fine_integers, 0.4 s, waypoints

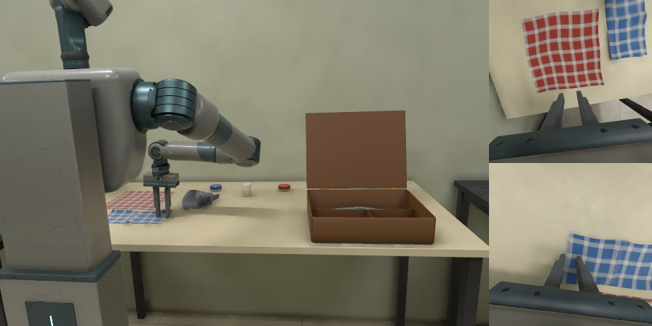R 486 -18 18, 0 4 -100, 1 100 4, 28. L 708 294 123, 0 -2 -100, -100 2 0, 32. Base. Camera -842 -544 535, 96 14 -23, 13 -99 -4
48595,-1827,1786,-199,-31390,-686,2809,70773,29360,12332,21847,-22379,153,3173,0,0,0

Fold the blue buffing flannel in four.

48593,-1825,1493,-196,-31389,-682,3808,70776,29362,12332,21846,-22378,157,3173,-5,-18,0
